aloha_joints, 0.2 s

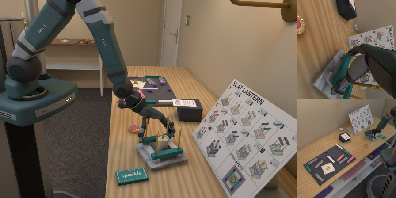R joints -19 32 129 -25 -39, 536 154 51, 33 -28 -90, 66 75 0, 96, tips 16 -21 118, 21 113 120, 4 111 123. Torso joints 615. Base. Camera 793 -585 545, -35 85 -39, 92 40 5
[-0.331, 0.553, 2.252, -0.436, -0.674, 1.00, 0.016, -0.021, 0.118, 0.021, 0.113, 0.120, 0.004, 0.111, 0.123, 0.615, 0.000, 0.000, 0.000]

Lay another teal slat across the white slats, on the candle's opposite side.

[-0.331, 0.578, 2.249, -0.459, -0.674, 1.00, 0.015, -0.019, 0.119, 0.020, 0.111, 0.121, 0.004, 0.107, 0.123, 0.615, 0.000, 0.000, 0.000]
